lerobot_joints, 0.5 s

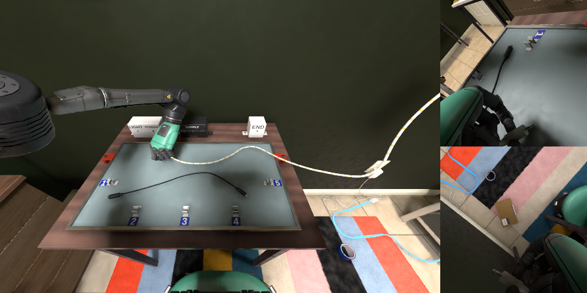R joints 142 77 -99 70 -90 107 -10, 501 -582 330, 80 3 -60, -60 -3 -80, 0, tips 18 35 106, 19 57 107, 6 45 63, -10 43 56, -22 41 51. L joints 107 23 -117 66 -66 107 12, 516 195 17, 0 0 -100, 89 -46 -1, 0, tips 17 -36 105, 19 -57 107, 7 -45 62, -10 -43 56, -22 -42 51. Torso joints 191. Base. Head 0 35. Camera 170 0 431, 69 0 -72, 0 -100 0
{"right_j1.pos": 142.1, "right_j2.pos": 77.3, "right_j3.pos": -98.6, "right_j4.pos": 70.2, "right_j5.pos": -89.8, "right_j6.pos": 106.5, "right_j7.pos": -9.8, "right_grip.pos": 0, "right_thumb_x.pos": 17.7, "right_thumb_y.pos": 35.5, "right_thumb_z.pos": 105.7, "right_index_x.pos": 18.6, "right_index_y.pos": 56.7, "right_index_z.pos": 106.9, "right_middle_x.pos": 6.5, "right_middle_y.pos": 45.1, "right_middle_z.pos": 62.9, "right_ring_x.pos": -10.5, "right_ring_y.pos": 43.2, "right_ring_z.pos": 56.2, "right_little_x.pos": -22.0, "right_little_y.pos": 41.4, "right_little_z.pos": 51.4, "left_j1.pos": 107.3, "left_j2.pos": 22.7, "left_j3.pos": -117.0, "left_j4.pos": 66.4, "left_j5.pos": -66.3, "left_j6.pos": 106.8, "left_j7.pos": 12.1, "left_grip.pos": 0, "left_thumb_x.pos": 17.4, "left_thumb_y.pos": -35.5, "left_thumb_z.pos": 105.3, "left_index_x.pos": 19.5, "left_index_y.pos": -56.5, "left_index_z.pos": 107.1, "left_middle_x.pos": 6.7, "left_middle_y.pos": -45.2, "left_middle_z.pos": 62.3, "left_ring_x.pos": -10.3, "left_ring_y.pos": -43.0, "left_ring_z.pos": 55.7, "left_little_x.pos": -21.8, "left_little_y.pos": -41.7, "left_little_z.pos": 51.1, "t1.pos": 191.2, "forward.pos": 0.0, "left.pos": 0.0, "turn_left.pos": 0.0, "pan.pos": 0.1, "tilt.pos": 35.2}

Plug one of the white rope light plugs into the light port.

{"right_j1.pos": 135.7, "right_j2.pos": 76.6, "right_j3.pos": -101.0, "right_j4.pos": 69.7, "right_j5.pos": -88.4, "right_j6.pos": 101.3, "right_j7.pos": -9.7, "right_grip.pos": 0, "right_thumb_x.pos": 19.4, "right_thumb_y.pos": 51.5, "right_thumb_z.pos": 98.6, "right_index_x.pos": 22.7, "right_index_y.pos": 39.9, "right_index_z.pos": 93.2, "right_middle_x.pos": 6.5, "right_middle_y.pos": 44.4, "right_middle_z.pos": 62.8, "right_ring_x.pos": -10.2, "right_ring_y.pos": 43.1, "right_ring_z.pos": 55.9, "right_little_x.pos": -21.4, "right_little_y.pos": 41.2, "right_little_z.pos": 52.1, "left_j1.pos": 115.7, "left_j2.pos": 34.7, "left_j3.pos": -125.3, "left_j4.pos": 84.0, "left_j5.pos": -88.1, "left_j6.pos": 102.0, "left_j7.pos": -20.4, "left_grip.pos": 0, "left_thumb_x.pos": 19.8, "left_thumb_y.pos": -51.7, "left_thumb_z.pos": 95.9, "left_index_x.pos": 21.7, "left_index_y.pos": -40.7, "left_index_z.pos": 96.6, "left_middle_x.pos": 6.7, "left_middle_y.pos": -44.9, "left_middle_z.pos": 62.5, "left_ring_x.pos": -10.1, "left_ring_y.pos": -42.6, "left_ring_z.pos": 55.8, "left_little_x.pos": -21.3, "left_little_y.pos": -41.2, "left_little_z.pos": 51.9, "t1.pos": 192.3, "forward.pos": 0.0, "left.pos": 0.0, "turn_left.pos": 0.0, "pan.pos": 0.2, "tilt.pos": 35.2}
